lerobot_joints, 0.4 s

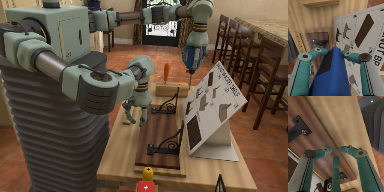R joints 80 22 -94 112 -135 104 106, 415 -50 83, 0 0 -100, -67 74 0, 24, tips 0 -20 147, 18 10 146, -17 10 147. L joints 97 29 -82 74 -134 128 39, 589 197 274, 0 0 -100, 78 63 0, 39, tips 0 23 145, 27 -17 145, -23 -15 145. Torso joints 386. Base. Camera 623 -744 589, -24 85 -47, 96 29 4
{"right_j1.pos": 79.9, "right_j2.pos": 22.3, "right_j3.pos": -94.2, "right_j4.pos": 112.5, "right_j5.pos": -135.0, "right_j6.pos": 104.3, "right_j7.pos": 105.8, "right_grip.pos": 17, "right_thumb_x.pos": 0.0, "right_thumb_y.pos": -20.2, "right_thumb_z.pos": 146.8, "right_index_x.pos": 17.9, "right_index_y.pos": 9.9, "right_index_z.pos": 146.2, "right_middle_x.pos": -17.2, "right_middle_y.pos": 10.1, "right_middle_z.pos": 146.6, "left_j1.pos": 96.6, "left_j2.pos": 29.0, "left_j3.pos": -81.8, "left_j4.pos": 73.8, "left_j5.pos": -133.7, "left_j6.pos": 128.4, "left_j7.pos": 38.5, "left_grip.pos": 28, "left_thumb_x.pos": 0.0, "left_thumb_y.pos": 22.6, "left_thumb_z.pos": 145.0, "left_index_x.pos": 27.5, "left_index_y.pos": -17.0, "left_index_z.pos": 145.4, "left_middle_x.pos": -23.3, "left_middle_y.pos": -15.1, "left_middle_z.pos": 145.3, "t1.pos": 385.8, "forward.pos": 0.0, "left.pos": 0.0, "turn_left.pos": 0.0}

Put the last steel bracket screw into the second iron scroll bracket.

{"right_j1.pos": 75.9, "right_j2.pos": 10.7, "right_j3.pos": -94.9, "right_j4.pos": 117.3, "right_j5.pos": -140.8, "right_j6.pos": 108.4, "right_j7.pos": 120.7, "right_grip.pos": 17, "right_thumb_x.pos": 0.0, "right_thumb_y.pos": -20.3, "right_thumb_z.pos": 146.8, "right_index_x.pos": 18.0, "right_index_y.pos": 10.0, "right_index_z.pos": 146.2, "right_middle_x.pos": -17.4, "right_middle_y.pos": 10.1, "right_middle_z.pos": 146.5, "left_j1.pos": 96.7, "left_j2.pos": 29.0, "left_j3.pos": -81.8, "left_j4.pos": 73.8, "left_j5.pos": -133.7, "left_j6.pos": 128.5, "left_j7.pos": 38.5, "left_grip.pos": 17, "left_thumb_x.pos": 2.0, "left_thumb_y.pos": 5.6, "left_thumb_z.pos": 137.2, "left_index_x.pos": -17.6, "left_index_y.pos": 2.8, "left_index_z.pos": 114.4, "left_middle_x.pos": 13.7, "left_middle_y.pos": -4.1, "left_middle_z.pos": 123.3, "t1.pos": 385.9, "forward.pos": 0.0, "left.pos": 0.0, "turn_left.pos": 0.0}
